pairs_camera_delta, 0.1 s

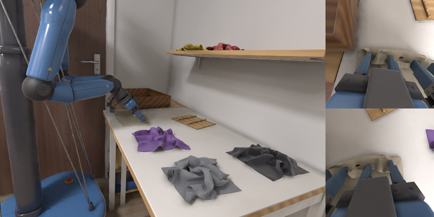R -117 46 1021, 54 70 47, 42 27 -87, 50. L -172 8 1139, 55 69 47, 41 26 -87, 50. Base. Camera 336, 8 -96 -25

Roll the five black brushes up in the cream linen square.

R: position x=-1 y=-1 z=-1 | L: position x=-1 y=+0 z=-1 rotation rx=+0.0 ry=+0.0 rz=+0.1 grip=+1
